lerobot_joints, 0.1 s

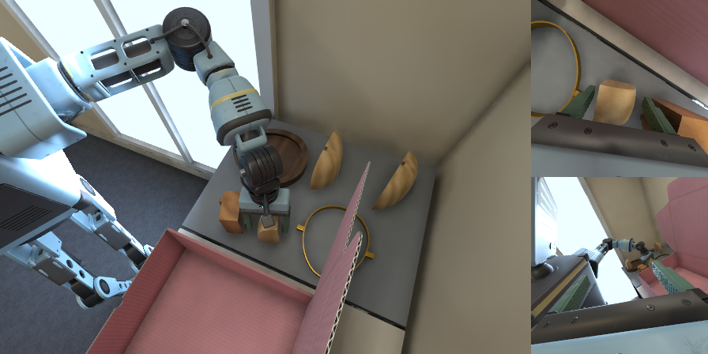R joints 74 32 -21 106 -50 75 -21, 395 -97 1323, -25 97 -7, 95 23 -21, 110. L joints -22 94 15 99 -83 53 -34, 404 527 916, 22 -15 -96, -66 -75 -4, 83. Torso joints 484. Base. Camera 629 412 1596, -44 25 -86, 58 81 -6
{"right_j1.pos": 74.4, "right_j2.pos": 32.4, "right_j3.pos": -21.4, "right_j4.pos": 105.9, "right_j5.pos": -50.1, "right_j6.pos": 74.7, "right_j7.pos": -20.6, "right_grip.pos": 100, "left_j1.pos": -22.1, "left_j2.pos": 94.3, "left_j3.pos": 15.2, "left_j4.pos": 99.2, "left_j5.pos": -82.8, "left_j6.pos": 53.4, "left_j7.pos": -34.5, "left_grip.pos": 75, "t1.pos": 484.5, "forward.pos": 0.0, "left.pos": 0.0, "turn_left.pos": 0.0}

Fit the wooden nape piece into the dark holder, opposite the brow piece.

{"right_j1.pos": 74.3, "right_j2.pos": 32.4, "right_j3.pos": -21.4, "right_j4.pos": 105.9, "right_j5.pos": -50.1, "right_j6.pos": 74.7, "right_j7.pos": -20.6, "right_grip.pos": 100, "left_j1.pos": -22.1, "left_j2.pos": 94.3, "left_j3.pos": 15.2, "left_j4.pos": 99.2, "left_j5.pos": -82.8, "left_j6.pos": 53.4, "left_j7.pos": -34.5, "left_grip.pos": 62, "t1.pos": 484.5, "forward.pos": -0.1, "left.pos": 0.2, "turn_left.pos": 0.0}
